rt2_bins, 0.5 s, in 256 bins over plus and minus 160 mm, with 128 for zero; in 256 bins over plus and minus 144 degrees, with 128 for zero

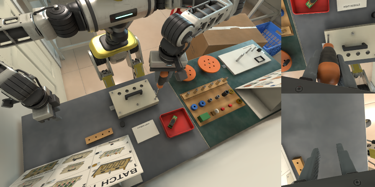R 291 -392 912, 0 0 -100, -100 8 0, 32. L 391 19 1022, 0 0 -100, -44 -90 0, 29. Base. Camera 607 -212 1451, -40 26 -88, 48 88 5

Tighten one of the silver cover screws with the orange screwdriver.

0 128 128 128 128 128 128 180 128 127 117 128 128 148 252 128 128 128
